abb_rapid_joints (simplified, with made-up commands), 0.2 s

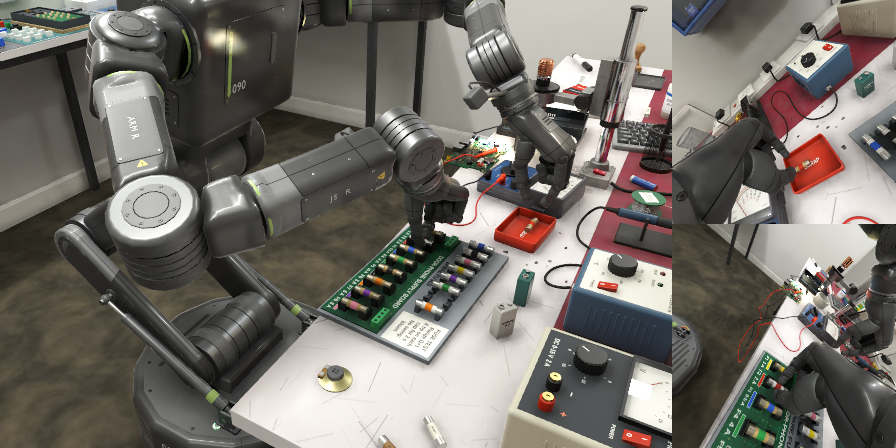R joints 75 41 -68 105 89 -66 -28, 464 -68 30, 0 0 -100, 8 100 0, 1, tips 15 35 125, 16 57 125, 7 45 64, -10 43 57, -21 41 52. L joints 101 31 -97 98 56 -67 69, 591 80 63, 0 1 -100, -99 12 0, 6, tips 15 -32 125, 16 -62 126, 7 -43 74, -10 -40 66, -22 -39 59. Torso joints 177. Base. Camera 725 -779 516, -43 73 -53, 87 50 -1
T_ROB_R: MoveAbsJ [74.7,40.5,-68.2,105.0,89.4,-65.9,-28.4], v10, fine, tool0;
T_ROB_R: g_MoveTo 1.0;
T_ROB_R: Set_thumb [15.1,35.0,124.6];
T_ROB_R: Set_index [15.9,57.1,125.1];
T_ROB_R: Set_middle [6.8,44.9,64.0];
T_ROB_R: Set_ring [-10.4,42.6,57.3];
T_ROB_R: Set_little [-21.5,41.1,51.8];
T_ROB_L: MoveAbsJ [101.2,31.1,-96.8,97.9,55.8,-67.4,68.6], v10, fine, tool0;
T_ROB_L: g_MoveTo 6.1;
T_ROB_L: Set_thumb [15.0,-31.7,124.6];
T_ROB_L: Set_index [15.8,-62.2,125.7];
T_ROB_L: Set_middle [6.5,-43.4,73.8];
T_ROB_L: Set_ring [-10.0,-40.4,65.8];
T_ROB_L: Set_little [-21.5,-39.3,59.2];
Set_torso [177.4];
Set_base [0.0,0.0,0.0];

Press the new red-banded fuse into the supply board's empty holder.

T_ROB_R: MoveAbsJ [74.8,40.5,-68.2,104.9,89.5,-66.0,-28.4], v10, fine, tool0;
T_ROB_R: g_MoveTo 3.3;
T_ROB_R: Set_thumb [15.0,33.0,124.5];
T_ROB_R: Set_index [15.9,59.1,125.1];
T_ROB_R: Set_middle [6.8,45.4,62.9];
T_ROB_R: Set_ring [-10.7,42.8,57.0];
T_ROB_R: Set_little [-21.6,42.1,51.6];
T_ROB_L: MoveAbsJ [101.2,31.0,-96.9,97.8,55.8,-67.4,68.6], v10, fine, tool0;
T_ROB_L: Set_thumb [15.2,-31.8,124.6];
T_ROB_L: Set_index [15.8,-62.5,125.8];
T_ROB_L: Set_middle [6.2,-43.3,73.8];
T_ROB_L: Set_ring [-10.0,-40.5,65.9];
T_ROB_L: Set_little [-21.2,-38.9,60.0];
Set_base [-0.1,0.2,0.0];
